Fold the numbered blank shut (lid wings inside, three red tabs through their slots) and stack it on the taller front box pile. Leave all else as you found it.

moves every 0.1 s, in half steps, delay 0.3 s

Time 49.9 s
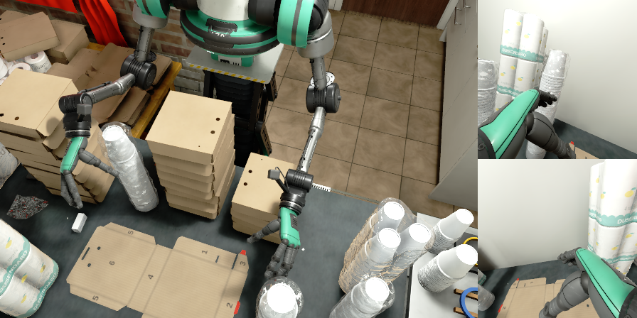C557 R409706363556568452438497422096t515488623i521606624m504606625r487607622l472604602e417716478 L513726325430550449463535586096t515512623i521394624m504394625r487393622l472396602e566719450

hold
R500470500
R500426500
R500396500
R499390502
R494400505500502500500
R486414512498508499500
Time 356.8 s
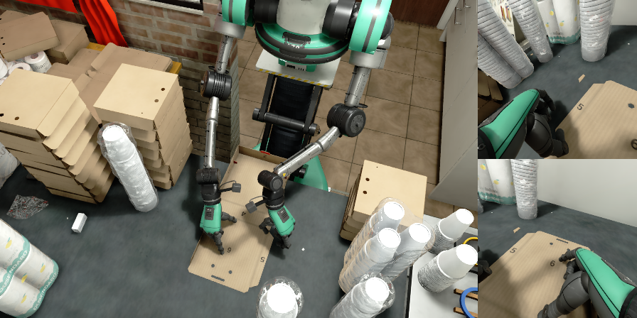C557 R489795366540590485466499406074t517485622i516605624m506544574r490540566l479539560e479734478 L525788360472595486428489569024t516480606i516426607m506456574r490460566l479461560e585735440

Rt496507502i498500499
R502538507502500501500t496509502
Ri498498500 L498516496
R504538508t495510503i497497501 L500538497
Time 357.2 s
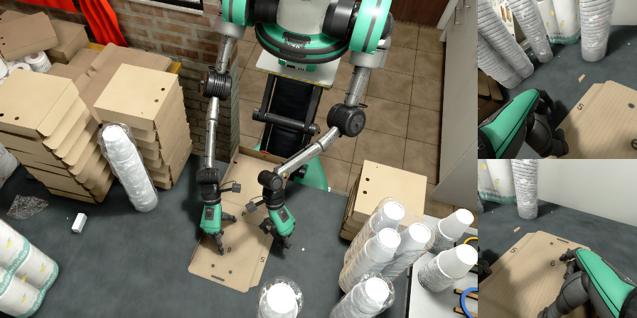C557 R489795366540590485466500406075t517485621i516606623m506544574r490540566l479539560e479734478 L525788360472595486428489569024t516480606i516426607m506456574r490460566l479461560e585735440

Rt494508502i497494502 L500544497
Rt494508501i498492502 L499526494
Rt494508501i498491502 L499508494
R503540510t494508501i499490503
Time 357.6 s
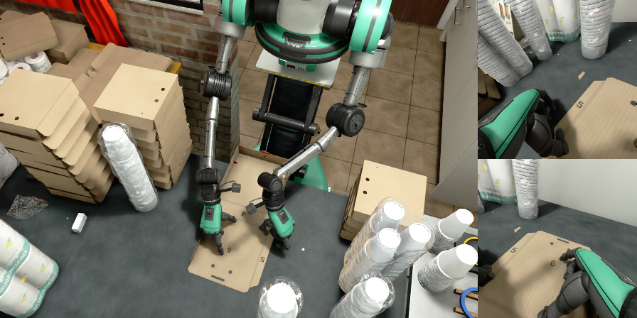C557 R489795366541590485467500406074t517485622i515606623m506544574r490540566l479539560e480734478 L525794360472595486428489569024t516480606i516426607m506456574r490460566l479461560e584735440

Rt493508501i499488503
Ri499486503
Ri499485503 L499504494
Rt492508501 L499506492
L497506490
R503540510t492509501
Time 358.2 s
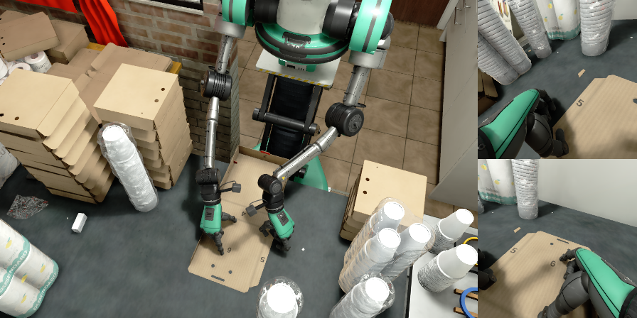C557 R489795366540590485467499406075t516485622i515606623m506544574r490540566l479539560e480734478 L526794360472595486428489569024t516480606i516426607m506456574r490460566l479461560e584735440

hold
Rt491509501
hold
Rt491510501
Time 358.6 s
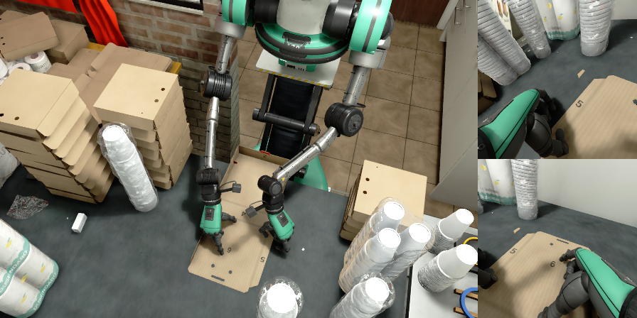C557 R489795366540590485466499406075t516484621i515605623m506544574r490540566l479539560e480734478 L525795360472595486428489569024t516480606i516426607m506456574r490460566l479461560e583734440

L498506496
Rt490510502 L498508496
Rt490509501 L498512496
L498512496
Rt490511501 L498512496
Rt490510501 L498512496
L499514494
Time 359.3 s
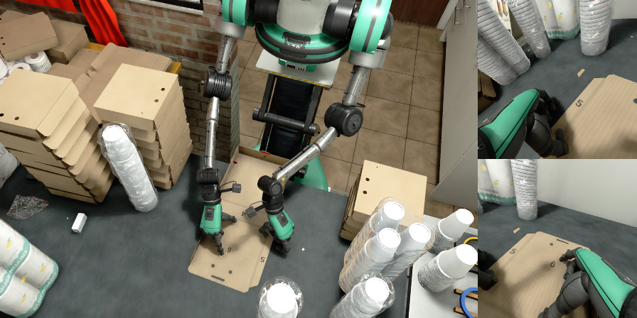C557 R489795365540590484466499406075t516483621i515604624m506544574r490540566l479539560e480734478 L525796360472595486428489569024t516480606i516426607m506456574r490460566l479461560e583734440

L499514494
Rt491510501 L498514496
R503542510 L498504496
hold
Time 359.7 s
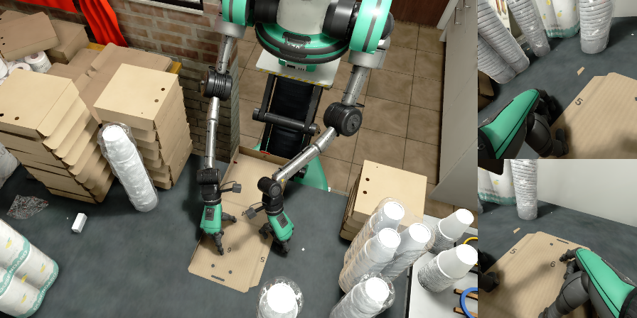C557 R489795366540590484466499406075t515484621i515605623m506544574r490540566l479539560e480734478 L525798359472595486428489569024t516480606i517426607m506456574r490460566l479461560e582734440

Rt492509501 Li500500501
hold
hold
hold
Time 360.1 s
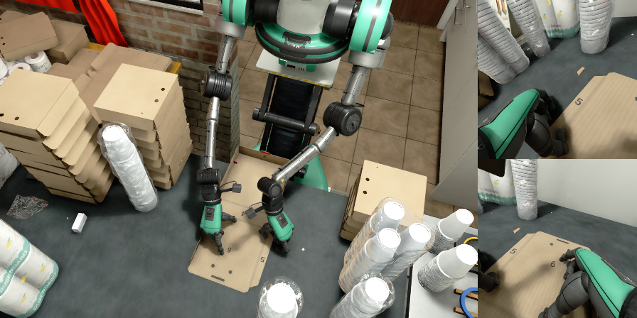C557 R489795366540590485466499406075t516484621i515605623m506544574r490540566l479539560e480734478 L525798359472595486428489569024t516480606i516426607m506456574r490460566l479461560e582734440

Rt493509501
L498504496
L494506498
Rt493509502 L490506500
L487506501
R503542510t493510502 L488506499
L488506499
L487506501
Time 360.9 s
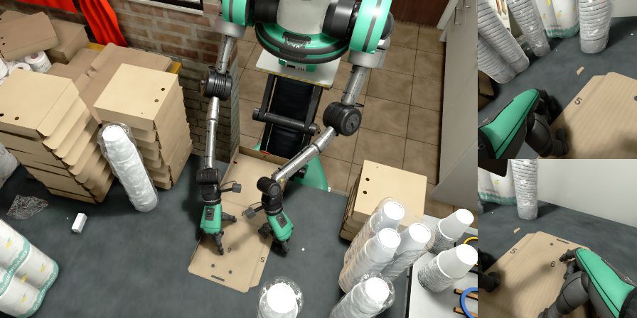C557 R489795366540590484466499406075t516484621i515605624m506544574r490540566l479539560e480734478 L524798360472595486428489569024t516480606i516426608m506456574r490460566l479461560e581734440

Rt494511502 L486506499
Rt494510502 L486506499i500501501
L487506498
L488508499e494494495
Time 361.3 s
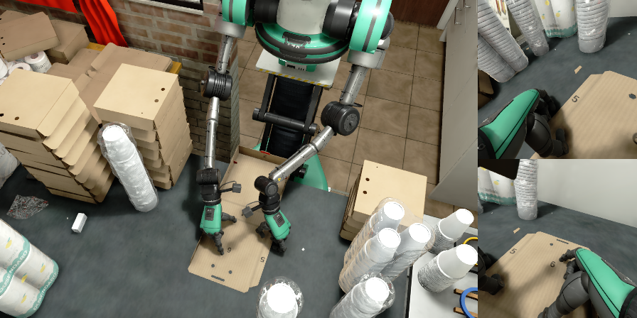C557 R489795366540590484466499406075t516484621i515604624m506544574r490540566l479539560e480734478 L522798361472595486428489569024t516480606i517426607m506456574r490460566l479461560e580733441

L484508501e496492492
L498504496500500500500e500500500
Rt494509501 L500506493e501504506
Li500503500
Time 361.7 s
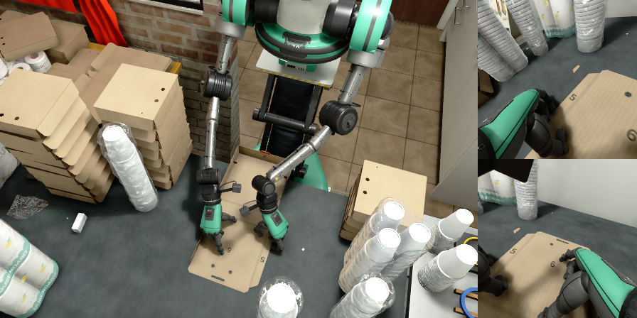C557 R489795366540590484466499406075t516484621i515604624m506544574r490540566l479539560e480734478 L521798361473595486428489568025t516480606i516424608m506456574r490460566l479461560e579732440

hold
Li500502500
Rt494509501i498486503
L495506496i500502499
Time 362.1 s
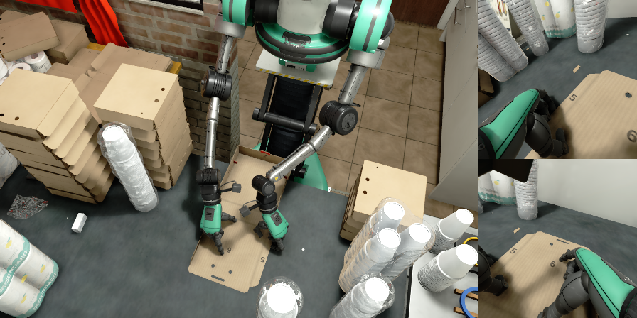C557 R489795366540590485466499406075t517484621i516605623m506544574r490540566l479539560e480734478 L521797361473595485428490568024t516480606i516426608m506456574r490460566l479461560e579733440

hold
Rt495509502 L495506496503502500500
L488508499
L483508503503504502500i500503500
Rt495510502
L487508501e499496494
L487508501i501506500e499494492
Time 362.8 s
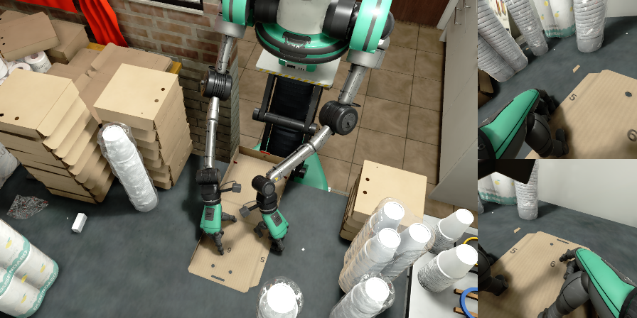C557 R489795366540590485467499406075t516484621i515605624m506544574r490540566l479539560e480734478 L521798361473595486428490568025t516480606i516424607m506456574r490460566l479461560e578733440

L486506499i501507500e498494493
L486504499i501508500e498498496
L486502499502502501500
L486502499i501510499
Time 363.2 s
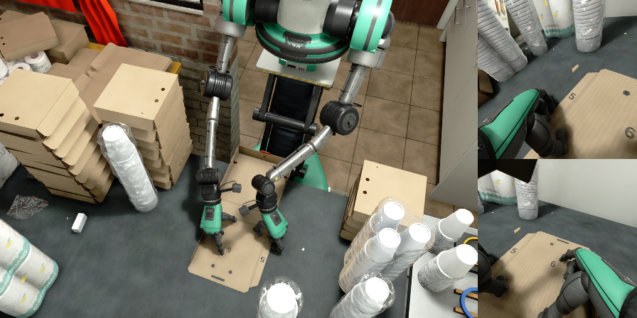C557 R489795366540590485467499406075t516484621i515605623m506544574r490540566l479539560e480733478 L521797362472595486428489569026t516480606i516423607m506456574r490460566l479461560e579732439

L486500499
L486498499i502511498
L486498499i502512497
Rt496510502 L484496498i502513496
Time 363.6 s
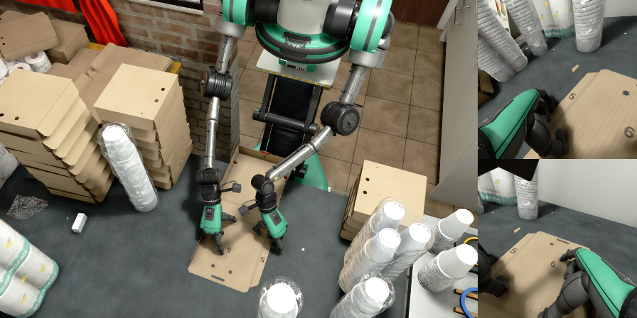C557 R489795366540590485467499406075t516484621i515605623m506544574r490540566l479539560e480734478 L520797362473595487428489569026t516480606i516422609m506456574r490460566l479461560e579732439

L483496500i502514496
Ri499486503 L483494500
L482494501i502515495
L479494502i503515495
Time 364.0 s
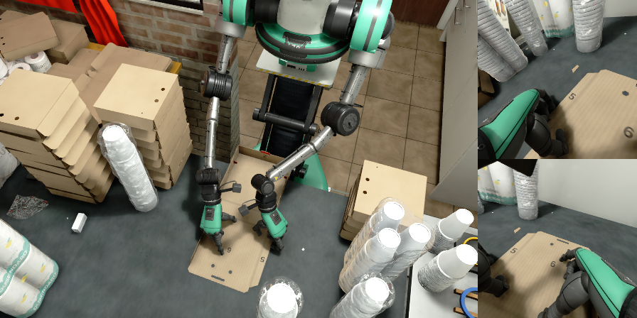C557 R489795366540590485467499406075t516484621i515605623m506544574r490540566l479539560e480734478 L520796362473595487428489569026t516480606i516422609m506456574r490460566l479461560e580732439

L479494502i503516494
Rt496511502 L484488498
L494484495i503517493
L512492491502502504500i501508497
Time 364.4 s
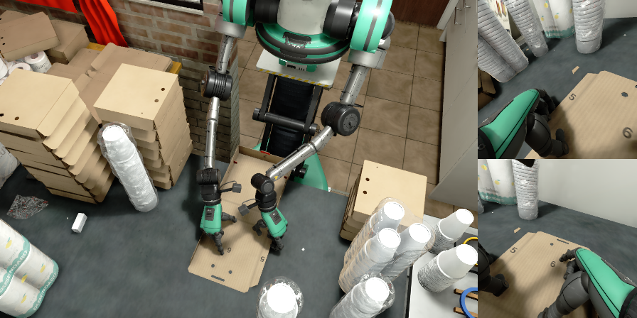C557 R489795366540590485467499406075t516484621i515605624m506544574r490540566l479539560e479734478 L520795362473595487428489568026t516480606i516422609m506456574r490460566l479461560e580732439

L529506484504500508500i499493503
L523524485504500511500i498489504
L509536492504500511500i498491503
L495528496506500509500
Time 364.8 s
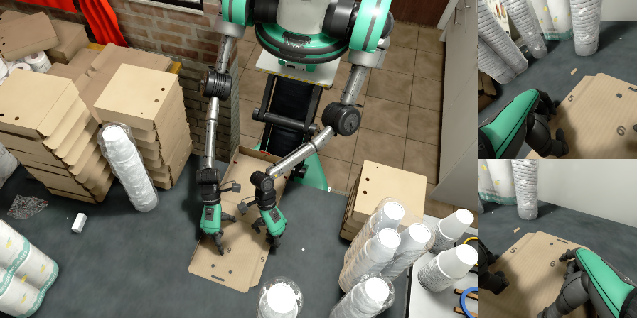C557 R489795366540590485467499406075t518484621i516605624m506544574r490540566l479539560e480734478 L521792361470595488429487569018t516480606i518437603m506456574r490460566l479461560e584733439

L488514499504500505500i500498501
Rt495511502
L497508498502500501500
hold
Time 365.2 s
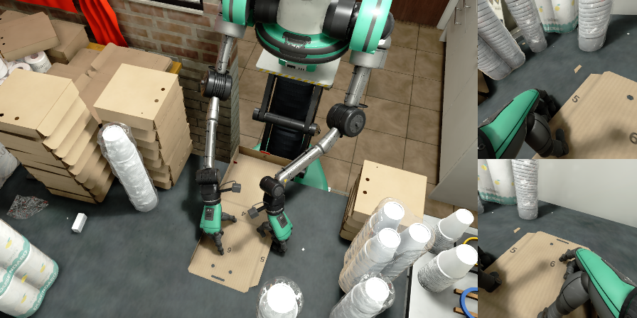C557 R489795366540590485467499406075t517484621i516605624m506544574r490540566l479539560e480734478 L522797361463593491430479569023t516480606i517427607m506456574r490460566l479461560e585734439

Ri498486503
Li499499501
hold
Rt494511502
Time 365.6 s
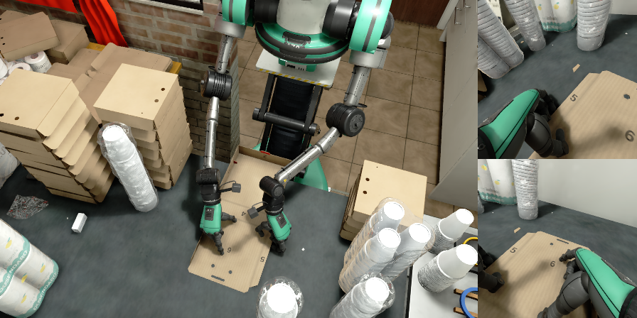C557 R489795366540590485467499406075t517484621i515605624m506544574r490540566l479539560e480734478 L522797361463592490431479569024t516480606i516426607m506456574r490460566l479461560e585734439

hold
hold
Ri497486503
hold
hold
Li499498501
Ri498486503
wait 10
L497510498499500492500i499499502
L493512500496500485500
L488512499495500486500
L487510501497500490500
L486510502
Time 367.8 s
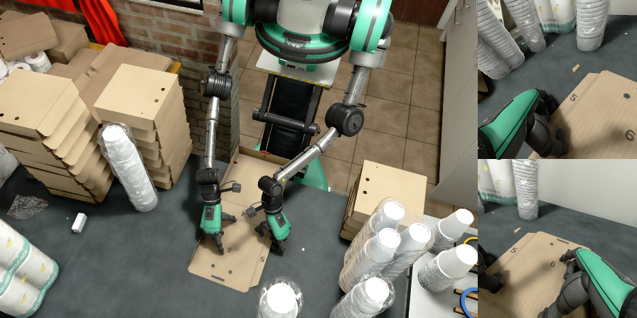C557 R489795366540590485467499406075t516484621i515605624m506544574r490540566l479539560e480733478 L521797361468594489430484569024t516480606i516426608m506456574r490460566l479461560e582733439

L483510503i500501500
L484510501
Ri499486503 L487508501i500504500
L488506499i500505500
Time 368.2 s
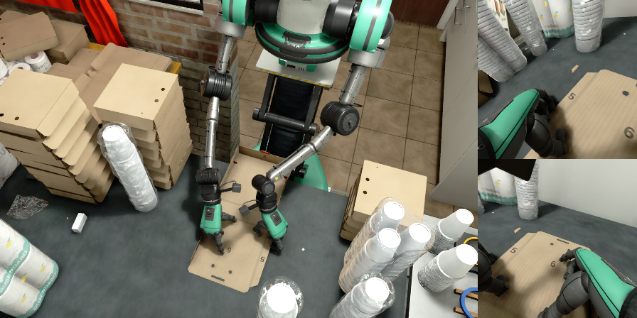C557 R489795366540590485467499406075t516484621i515605624m506544574r490540566l479539560e480733478 L520797362472595486429489569026t516480606i516422608m506456574r490460566l479461560e579732439

L488504499i501507500
L488502499i501508500
L488500499
L488500499i501510499
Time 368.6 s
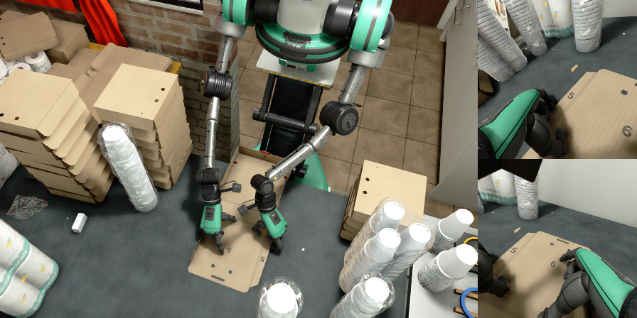C557 R489795366540590485467499406075t516484621i515605624m506544574r490540566l479539560e480734478 L520797362472595487428489569027t516480606i516421608m506456574r490460566l479461560e579732439

L488498499i502511498
Rt495512503 L486496499i502512497
L484494501i502512497
L482494501i502513496
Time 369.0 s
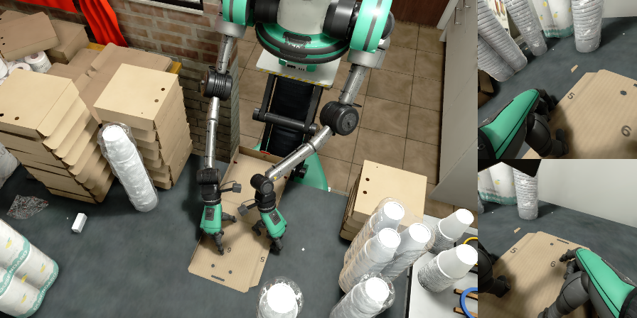C557 R489795366540590485467499406075t516484621i515605624m506544574r490540566l479539560e480734478 L520796362472595487428489569027t516480606i516421609m506456574r490460566l479461560e579732439

L480496503i502514496
L480498503i502514495
Rt496512503i500487503 Li502515495
Rt496512502
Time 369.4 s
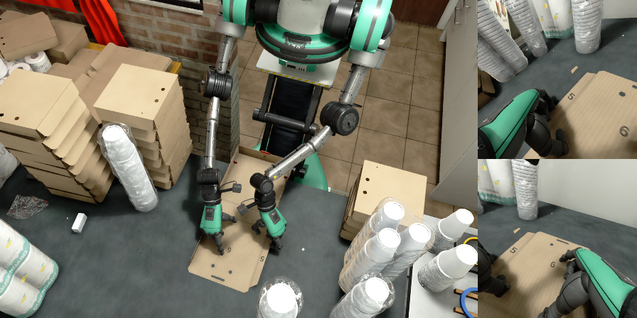C557 R489795365540590484466498406075t516484621i515604624m506544574r490540566l479539560e480734478 L519795362472595487428489569026t516480606i516422609m506456574r490460566l479461560e579732439

Rt496511502 Li502514496
Li502513497
Rt495509501i499487503
Li501505499
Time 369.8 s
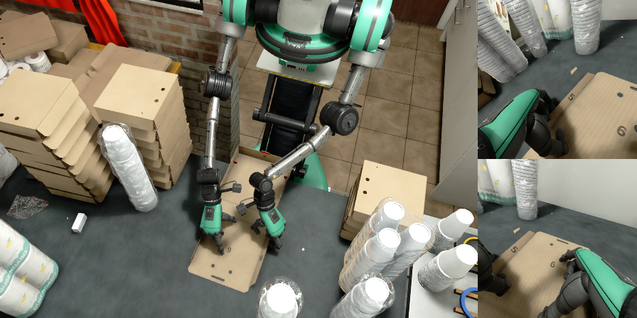C557 R489795366540590484466499406074t517484622i516604624m506544574r490540566l479539560e480734478 L518794362472595487429488569022t516480606i517430605m506456574r490460566l479461560e578732439

Rt494508501 Li500502500
Rt495509501 Li500500501
Rt495508501i498487503 Li500499501
L495504496i499497501
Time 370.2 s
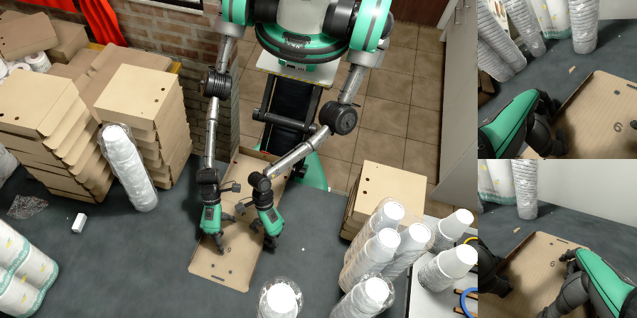C557 R489795366540590485466499406075t517484621i516605624m506544574r490540566l479539560e479734478 L517794363472595487429488569020t516480606i518434605m506456574r490460566l479461560e578732439

Li499497501
Ri497486503 Li499497501
Li499498501
Rt495509502 Li500498501
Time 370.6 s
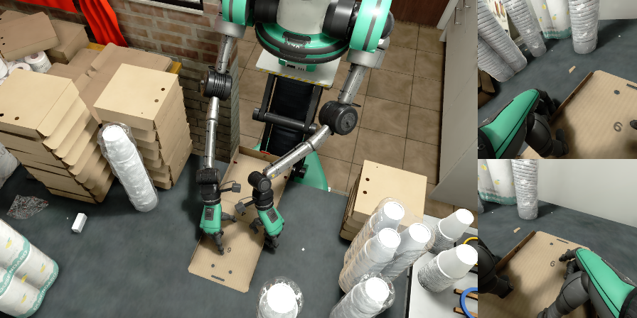C557 R489795366540590485467499406075t517484621i516605624m506544574r490540566l479539560e480734478 L517794363472595487429488569022t516480606i517430607m506456574r490460566l479461560e578732439

Li500499501
hold
hold
hold
